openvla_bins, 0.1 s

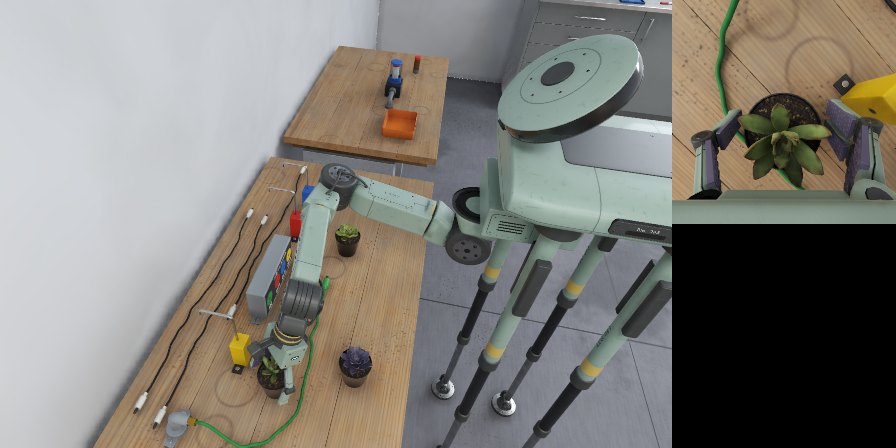R -144 346 990, -31 81 49, -55 -58 61, 98. Base. Camera 975, 2 -73 -68

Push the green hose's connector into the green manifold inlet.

128 128 128 128 128 128 149 128 128 128
